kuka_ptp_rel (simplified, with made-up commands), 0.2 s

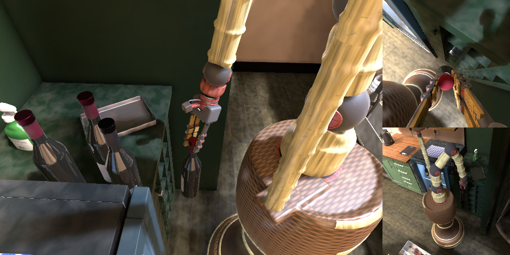R joints -23 8 33 130 77 18 31, 317 213 885, -4 32 -95, 100 10 0, 31. Torso joints 254. Camera -169 503 1545, 61 -35 -71, -51 -86 -1

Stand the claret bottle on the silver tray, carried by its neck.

PTP_REL {A1 1.58, A2 -0.64, A3 -11.49, A4 6.80, A5 -11.36, A6 1.51, A7 15.20}
GRIP(28.1)
